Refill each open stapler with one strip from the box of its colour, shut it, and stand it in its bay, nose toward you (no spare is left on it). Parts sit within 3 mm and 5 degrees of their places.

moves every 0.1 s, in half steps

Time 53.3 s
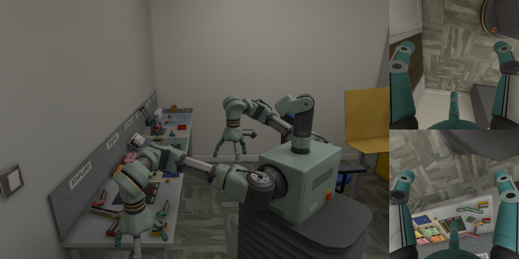C520 R542626501500600500423500437142t500418647i571541647m429541647e580586556 L460645387500600500577500564142t500582647i571459647m429459647e468600454

R504498499 L504496499
hold
hold
hold
L503498501
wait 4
R507498502 Lt500499500i499501500m501501500
R524502513 Lt500491500i492505500m508505500
R547506526 Lt500488500i490506500m510506500
R577510545 Lt500489500i490505500m510505500
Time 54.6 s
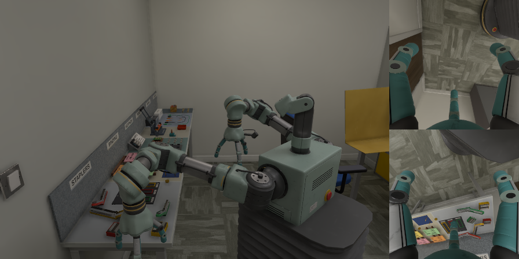C520 R544627502500600500423500437142t500418647i571541647m429541647e582587558 L460645387500600500577500564131t500574647i564464647m436463647e468600454

R601514560 Lt500492500i490505500m510505500
R617516569 Lt500494500i490505500m510505500
R624518571 L504496499t500495500i491506500m509506500
R624518571 Lt500495500i491506500m509506500
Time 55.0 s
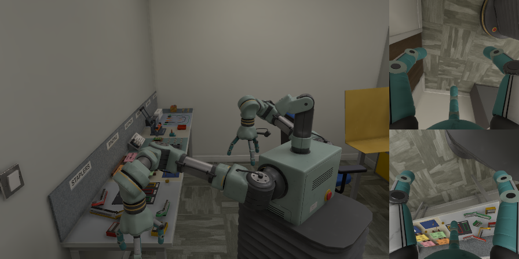C520 R562630513499600500423499437142t500418647i571541647m429541647e598591570 L460645387500600500577500564107t500564647i552470647m448470647e468600454

R624520571 Lt500493500i490506500m510506500
R624520571 Lt500492500i490506500m510506500
R626520570 Lt500491499i490506497m510506497
R624518571 Lt500492500i490506493m510506493
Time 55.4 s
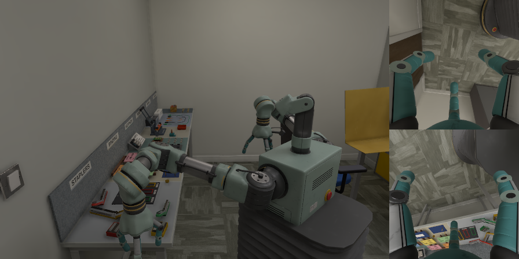C520 R582633525499600500423500437142t500418647i571541647m429541647e622596578 L460645387500600500577500564082t500555647i540477646m460477646e468600454

R624518571 Lt500492500i490506489m510506489
R624518571 Lt500490498i489506489m511506489
R626520570 Lt500488493i490505493m510505493
R624520571 Lt500488490i491505497m509505497
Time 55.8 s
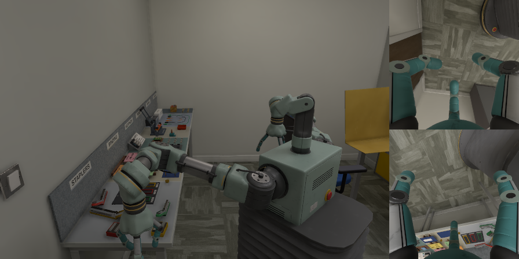C520 R602637538500600500423500437142t500418647i571541647m429541647e654601578 L460645387500600500577500564052t500542644i526485634m474485634e468600454

R624520571 Lt500488489
R624518571 Lt500490492i495503499m505503499
R624518571 Lt500492496i495503499m505503499
R622518570 Lt500494499
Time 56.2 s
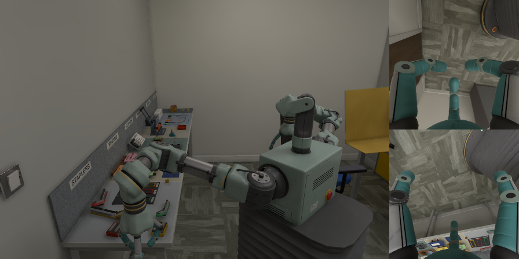C520 R623640550500600500423499437142t500418647i571541647m429541647e686608566 L460645387500600500577500564032t500528633i519489633m481489633e468600454

R617518567 Lt500495500
R601516558 Lt500496500
R577512545
R548506528 Lt500495498i494504497m506504497
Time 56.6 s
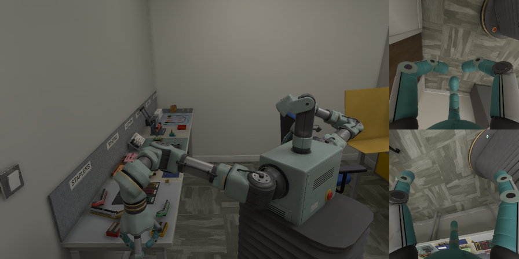C520 R640643560500600499423499437142t500418647i571541647m429541647e703615552 L460645387500600500577500564025t500523633i517490632m483490632e468600454

Lt500499499i499501499m501501499
Lt500495498i494503497m506503497
Lt500499501i503498502m497498502
hold
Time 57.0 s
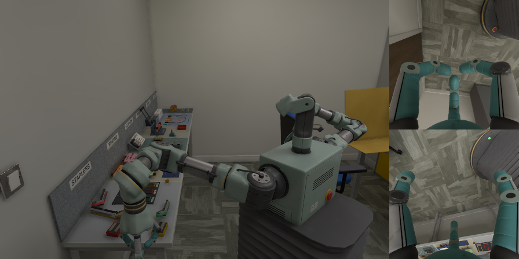C520 R643644562500600500423500437142t500418647i571541647m429541647e705616550 L460645387500600500577500564016t500518631i513493630m487493630e468600454

hold
hold
hold
R501496497 L503496497
R501494497
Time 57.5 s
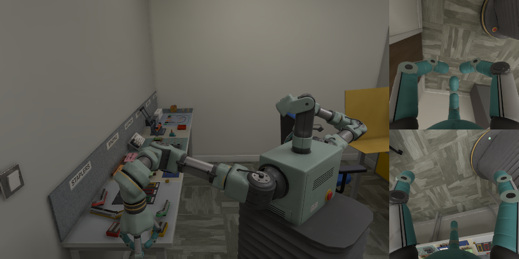C520 R643644562500600500423500437142t500418647i571541647m429541647e705615550 L460645387500600500577500564022t500519632i517490633m483490633e468600454

hold
hold
hold
L501498497
R499488498e499490503 L501490497e501492502
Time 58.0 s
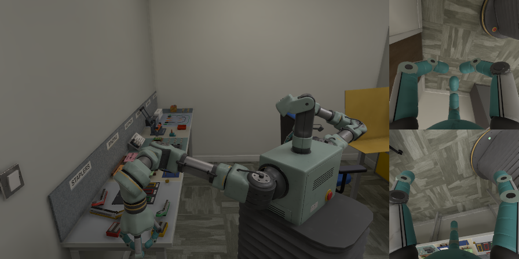C520 R643643562500600500423500437142t500418647i571541647m429541647e705615550 L461644387500600500577500564022t500519632i517490633m483490633e468600454

R501472497e499474503 L501472497e501476502
R501452497e497458503 L501452497e501458502
R501438497e496448506 L501438497e503444501
R501438497e496446506 L501438497e503442501
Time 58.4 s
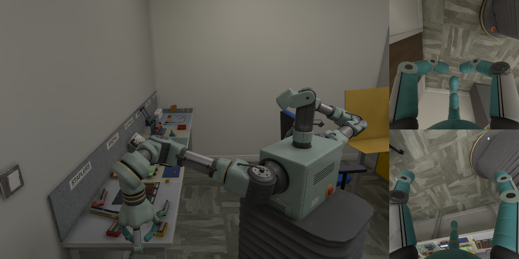C520 R643636562500600500423500437142t500418647i571541647m429541647e705610550 L461637387500600500577500564022t500519632i517490633m483490633e468594454

R501442497e497448503 L499444498e501446502
R502446499e499448503 L499448498e501450504
R502450499e500448500 L499452498e499456504
R502462499e503454497 L501464497e497466503
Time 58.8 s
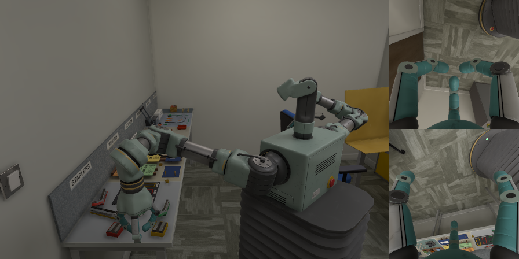C520 R643627562500600500423500437142t500418647i571541647m429541647e704601551 L460628387500600500577500563022t500519632i517490633m483490633e468584454

R501480497
hold
hold
hold
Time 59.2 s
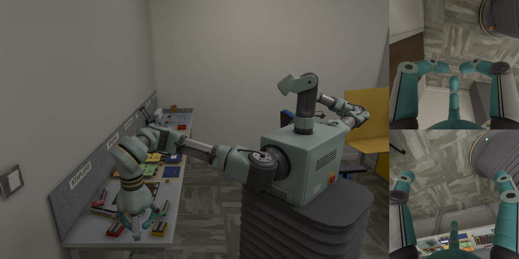C520 R643626562500600500423500437142t500418647i571541647m429541647e705598550 L461627387500600500577500564022t500519632i517490633m483490633e468582454

hold
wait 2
B503499502
B509498505
B517496508
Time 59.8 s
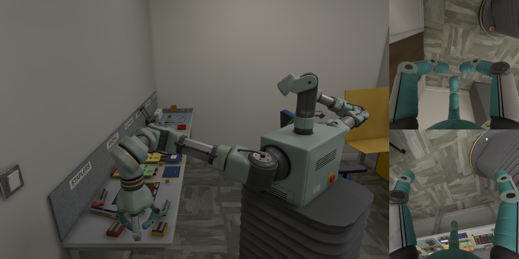C520 R642625563500600500423500436142t500418647i571541647m429541647e704598552 L461627386500600500577500564022t500519632i517490633m483490633e467582455

L498498505 B525494512
B532493515
B538491519
B544490521
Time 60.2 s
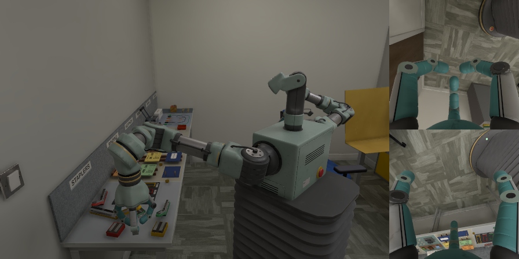C520 R631626577500600500426500433142t500418647i571541647m429541647e693598568 L457627393500600500574500567022t500519632i517490633m483490633e461582461

B549489524
B553489526
B556488528
B558488529
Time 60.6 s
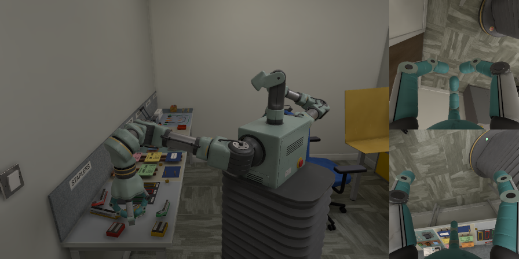C520 R611626599500600500431500428142t500418647i571541647m429541647e673598595 L451627402500600500569500573022t500519632i517490633m483490633e450582470

B560487530
B560487530
B560487529
B558488528
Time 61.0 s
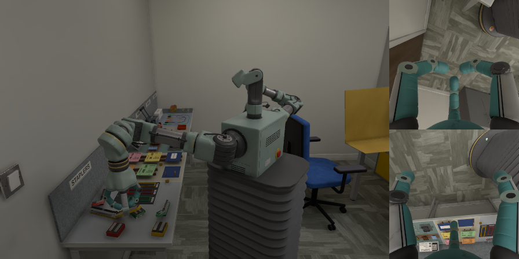C520 R588626619500600500437500422142t500418647i571541647m429541647e648598623 L444627411500600500563500578022t500519632i517490633m483490633e437582480

B556488527
B552488526
B548489524
B542491521
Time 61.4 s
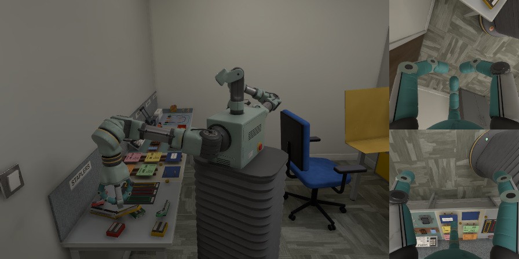C520 R561626641500600500444500417142t500418647i571541647m429541647e624598647 L436627421500600500556500583022t500519632i517490633m483490633e424582487

B537492518
B530493515
B523494512
B516496508
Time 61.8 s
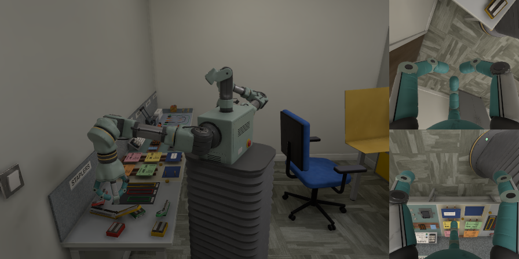C520 R546626651500600500448500415142t500418647i571541647m429541647e609598660 L431627426500600500552500585022t500519632i517490633m483490633e416582491

B509498505
hold
hold
hold
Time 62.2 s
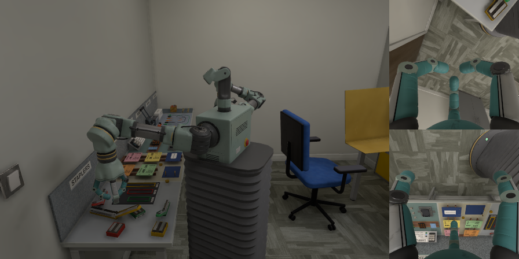C520 R544625652500600500448500414142t500418647i571541647m429541647e606598662 L431627426500600500551500586022t500519632i517490633m483490633e415582491

hold
hold
L488510522498504500500t500502500i501499500m499499500
L480522542498510502500
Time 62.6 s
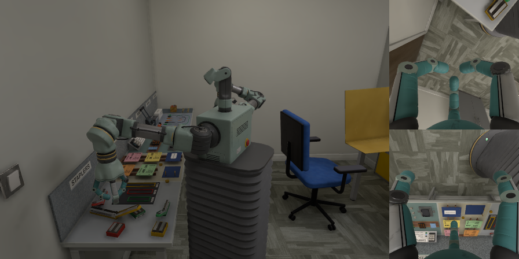C520 R543626652500600500448500414142t500418647i571541647m429541647e605598662 L430627426500600500552500586023t500519632i517490633m483490633e415582492

L465538568498516502500
L453548590496520504500
L445558604496522504500
L441562612496524504500
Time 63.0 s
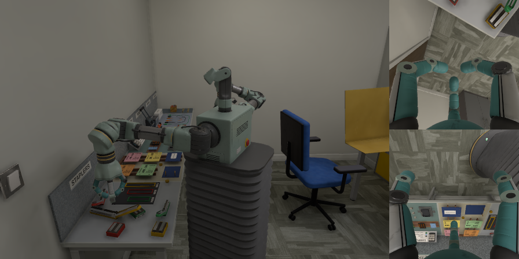C520 R543625652500600500448500414142t500418647i571541647m429541647e606598662 L423635440498600497560503580025t500521632i517490633m483490633e415592508

L441564614496526504500
L441564612496526504500
L441564612496526506500
L441564612496524506500e559584604
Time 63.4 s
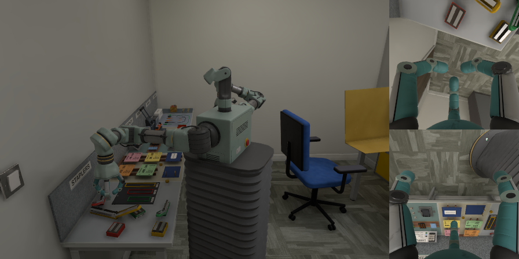C520 R543626652500600500448500414142t500418647i571541647m429541647e606598662 L412645459496600495571507570025t500521632i517490633m483490633e422606528

L441562612498526506500e563582595
L439562612498526506500e565586579
L439562612498526506500e567586567
L439564612498524506500e570588557
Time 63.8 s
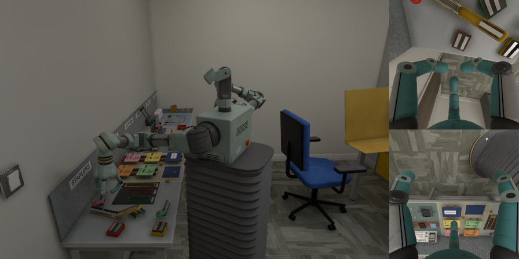C520 R544626652500600500448500414142t500418647i571541647m429541647e606598662 L402656478492599493580511558025t500521632i517490633m483490633e432620542

L439564612498526506500e568586545
L441564610498526506500e564586531
L441564610498526506500e558582518
L441564612498526508500e554578508
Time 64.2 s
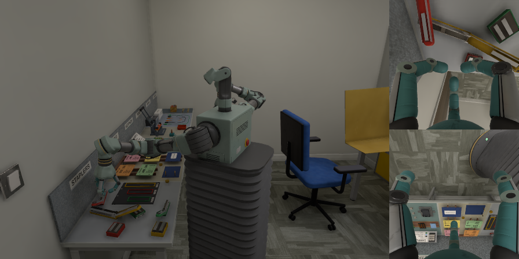C520 R544626652500600500448500414142t500418647i571541647m429541647e606598662 L392667497488599493588514546025t500521632i517490633m483490633e443634548

L439564612498526508500
L439564612498526508500
L439564612500526506500
L441564610500526506500
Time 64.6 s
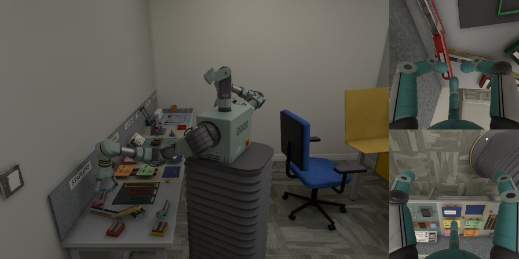C520 R544626652500600500448500414142t500418647i571541647m429541647e606598662 L381678516484598493593518532025t500521632i517490633m483489633e450646547

L441562608500524508500
L445560602500524508500
L455554582500518508500
L468546558502514506500
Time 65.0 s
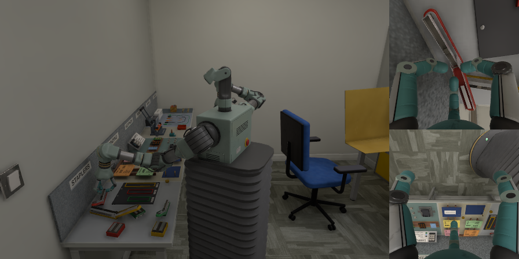C520 R544626652500600500448500414142t500418647i571541647m429541647e606598662 L372689534480598495596521519025t500521632i517490633m483489633e451651543

L480528530
hold
hold
hold
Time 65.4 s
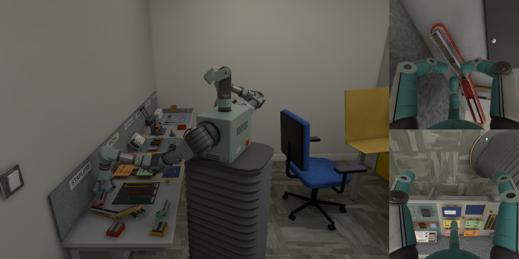C520 R544626652500600500448500414142t500418647i571541647m429541647e606598662 L369693538478597496596522516025t500521632i517490633m483489633e450652542

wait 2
L500498496
L498496496
hold
L498496496
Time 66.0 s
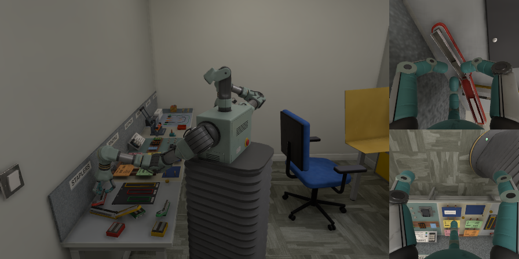C520 R544626652500600500448500414142t500418647i571541647m429541647e606598662 L369692538478597496596522516025t500521632i517490633m483489633e450652542

hold
hold
L504514496
L508530494500502500500
L508542494
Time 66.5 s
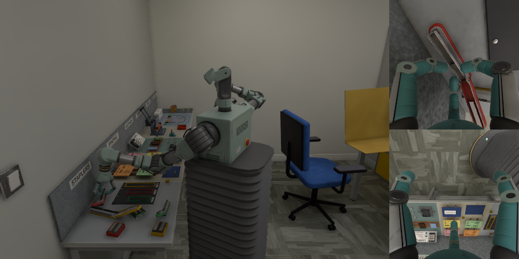C520 R544626652500600500448500414142t500418647i571541647m429541647e606598662 L370696538478597496596522516025t500521632i517490633m483489633e451653541

L508538494
L518524496
L532512496e526524500
L544510496i501500501m499500501e532536494
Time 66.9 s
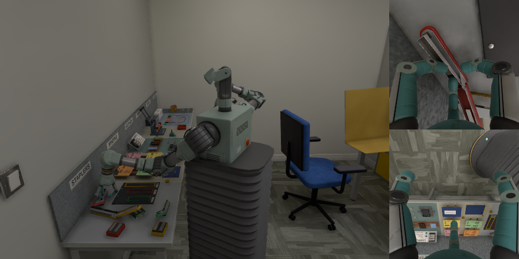C520 R544626652500600500448500414142t500418647i571541647m429541647e606598662 L372699537477597496596523515025t500521632i517489632m484488632e454656541

L544504496m498502501e532538488
L534494496e518528486
L520484496e506514488
L508482498i501501501m498503501e496504492
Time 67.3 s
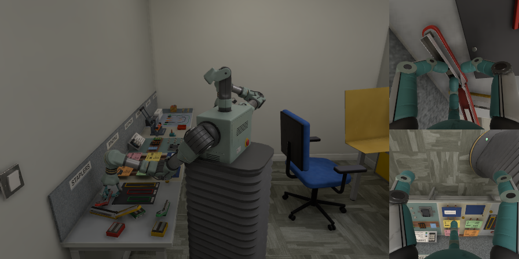C520 R544626652500600500448500414142t500418647i571541647m429541647e605598662 L377699537478597496596523515026t500521632i518490633m482489633e458661539

Li501500500
Lm501500500
Li499500500
hold
hold
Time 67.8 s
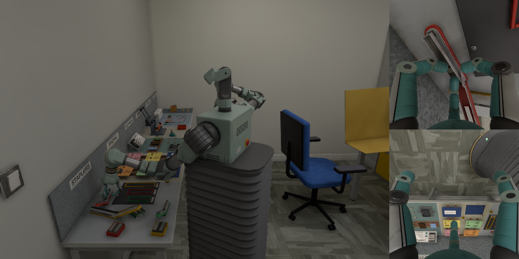C520 R544626652500600500448500414142t500418647i571541647m429541647e606598662 L378697537478597496596522515025t500521632i518490633m482490633e457661539

L502474494
L504454488500504500500i499500499m501501499
L510444474500532498500t500498499i496502498m504502498
L516452460500562496500t500500501i499500500m501500500
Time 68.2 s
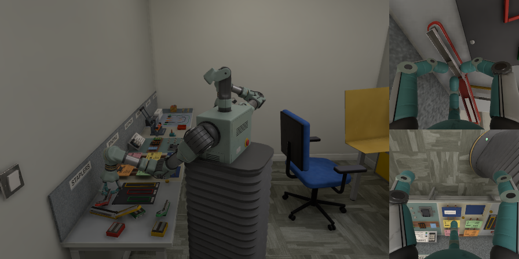C520 R544626652500600500448500414142t500418647i571541647m429541647e606598662 L378692536478597497597522511023t500521632i516490632m483491632e456660540

L520468446500586494500t500498500i497502499m503501499
L523480438498596494500t500499501i502499501m499499501
L523488432498602494500e476466512
L525492430496606494500i502499501e470438534
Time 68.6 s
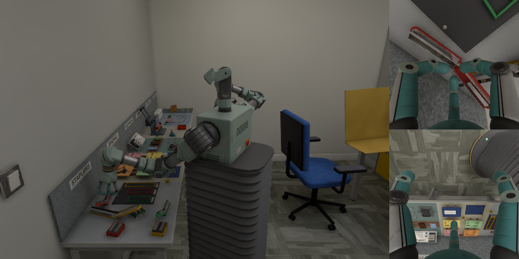C520 R544626652500600500448500414142t500418647i571541647m429541647e606598662 L381688527482598507590519462022t500519633i516491632m484491632e454657540

L527494430496612494500e464426536
L531496430494614494500
L531494430492616494500
L531494428492616496500
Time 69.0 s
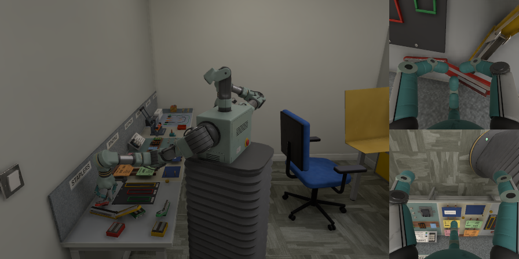C520 R544626652500600500448500414142t500418647i571541647m429541647e606598662 L386687516492599513550515415023t500519633i517490633m484490633e448646545

L529492426492618498500
L529492426492618498500
L529492426492618500500
L529494428492618500500
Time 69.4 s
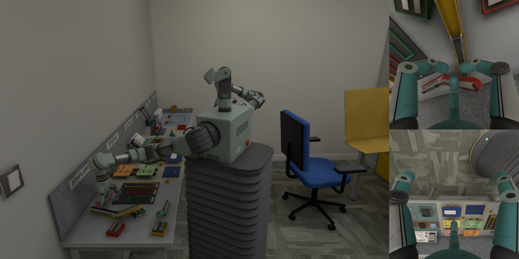C520 R544626652500600500448500414142t500418647i571541647m429541647e606598662 L391686504501599511486511402023t500519633i517490633m484490633e441637544

L531494428492616502500e478476490
L531494428492616504500
L531494428494616506500
L529492428496616506500
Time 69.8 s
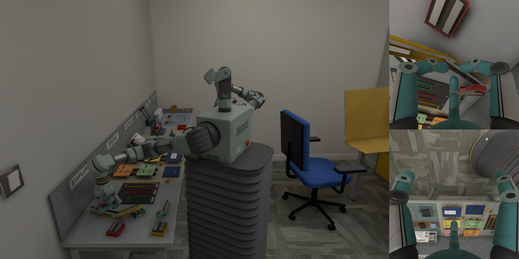C520 R544626652500600500448500414142t500418647i571541647m429541647e606598662 L396686492504600504428506431023t500519633i517490633m484490633e438632543

L529494428496616506500
L529496428496616506500
L529506434498610506500
L526518440500600506500
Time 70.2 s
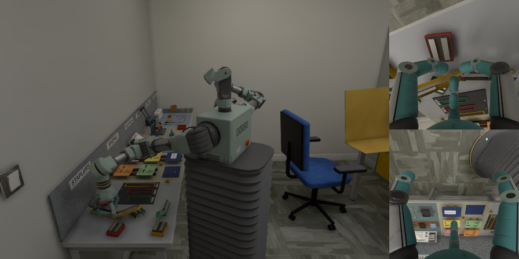C520 R544626652500600500448500414142t500418647i571541647m429541647e606598662 L401685480502600500401502490023t500519633i517490633m484490633e434628541

L520536452500576504500
L512550468
L506548484
hold
